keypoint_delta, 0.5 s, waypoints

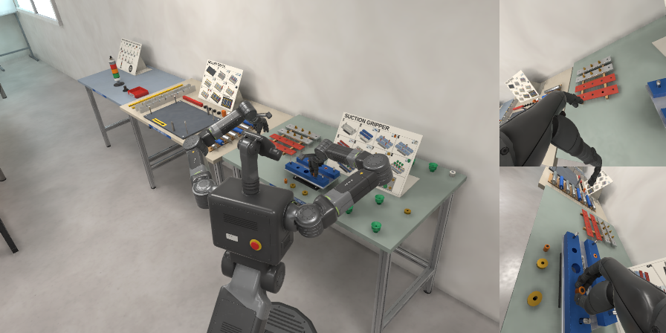R 197 1129 1585, 1 100 0, -20 0 98, 8, tips 15 34 124, 24 56 125, 6 58 125, -10 42 56, -22 42 51. L -44 1022 1812, 0 100 0, -39 0 -92, 96, tips 15 12 123, 24 -105 124, 6 -106 125, -11 -40 72, -21 -38 71. Base. Camera 2066, -6 55 83, 99 11 0

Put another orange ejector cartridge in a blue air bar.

R499497500500500504502500495t500500500i500501501r500500500l501499500 L511502481509500512491500486t500489501i500515501m500512500r501499494l501498489 B500500500
